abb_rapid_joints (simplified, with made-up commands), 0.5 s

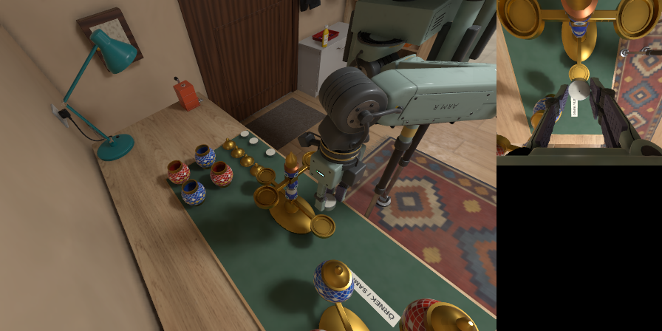R joints -76 107 74 101 70 101 62, 663 175 223, 0 0 -100, -100 4 0, 36. Torso joints 612. Base. Camera 926 312 664, -34 -57 -75, -76 63 -14
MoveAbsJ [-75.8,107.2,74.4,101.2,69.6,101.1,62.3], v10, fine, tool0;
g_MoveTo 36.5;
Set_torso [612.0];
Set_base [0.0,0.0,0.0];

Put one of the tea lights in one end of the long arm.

MoveAbsJ [-77.1,100.8,81.7,106.9,77.2,94.3,61.1], v200, fine, tool0;
g_MoveTo 33.7;
Set_base [0.1,0.0,0.0];
